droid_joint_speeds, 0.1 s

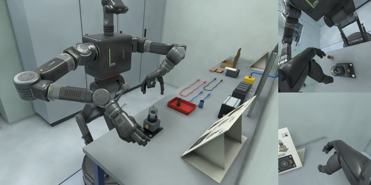R joints 55 73 -64 112 -141 41 -72, 536 -306 1048, 42 58 -69, 81 -59 0, 50, tips 15 14 124, 24 79 125, 6 79 125, -10 41 66, -21 39 59. L joints 90 16 -81 85 120 -84 -86, 391 -45 1098, 17 -14 -98, 88 47 8, 81, tips 15 1 125, 24 -95 126, 6 -95 126, -10 -39 64, -22 -40 58. Torso joints 372. Base. Camera 844 -752 1516, -55 70 -46, 77 64 6

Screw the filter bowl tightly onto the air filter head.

[0.00, 0.00, 0.00, 0.00, 0.00, -0.01, 0.00, 0.48, 0.000, 0.000, 0.000, 0.000, 0.000, 0.000, 0.000, 0.000, 0.000, 0.000, 0.000, 0.000, 0.000, 0.000, 0.000, -0.02, 0.58, 0.19, 0.94, -0.28, 0.58, 0.37, 0.16, 0.000, 0.000, 0.000, 0.000, 0.000, 0.000, 0.000, 0.000, 0.000, 0.000, 0.000, 0.000, 0.000, 0.000, 0.000, 0.000, 0.000, 0.000, 0.00]
